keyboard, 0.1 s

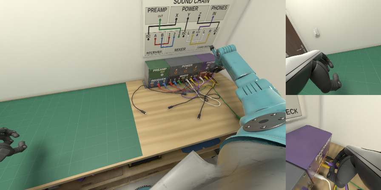R 476 415 643, -24 89 38, 97 17 19, 1, tips 18 35 106, 19 56 108, 6 46 61. L -445 391 158, 3 88 47, 76 29 -58, 12, tips 17 -28 107, 17 -66 108, 6 -44 74. Base. Head -33 45. Camera 510, 0 71 71, 100 0 0

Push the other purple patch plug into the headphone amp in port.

R> f1 w2 x1 L> x1
